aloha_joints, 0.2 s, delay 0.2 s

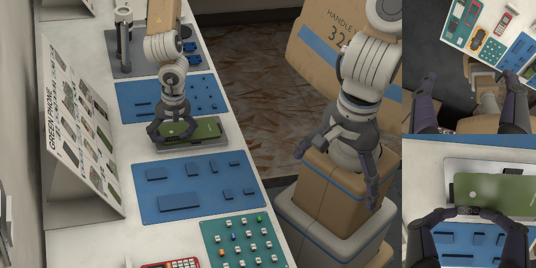R joints 62 61 -109 103 -49 -22 -25, 257 -393 21, 0 1 -100, -87 48 1, 37, tips 0 -28 130, 0 26 130. L joints 129 11 -107 90 -82 38 -104, 386 136 416, 0 0 -100, 0 -100 0, 126, tips 0 75 146, 0 -74 147. Torso joints 597. Base. Camera 1002 404 1096, -53 -49 -69, -72 69 6
[2.251, 0.187, -1.867, 1.567, -1.426, 0.660, -1.814, 1.00, 0.000, 0.075, 0.146, 0.000, -0.074, 0.147, 1.085, 1.064, -1.894, 1.803, -0.861, -0.383, -0.430, 0.29, 0.000, -0.028, 0.130, 0.000, 0.026, 0.130, 0.597, 0.000, 0.000, 0.000]

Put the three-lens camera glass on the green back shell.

[2.251, 0.182, -1.870, 1.558, -1.426, 0.662, -1.819, 1.00, 0.000, 0.075, 0.146, 0.000, -0.074, 0.147, 1.056, 1.046, -1.899, 1.761, -0.824, -0.378, -0.457, 0.18, 0.000, -0.018, 0.126, 0.000, 0.009, 0.122, 0.597, 0.000, 0.000, 0.000]
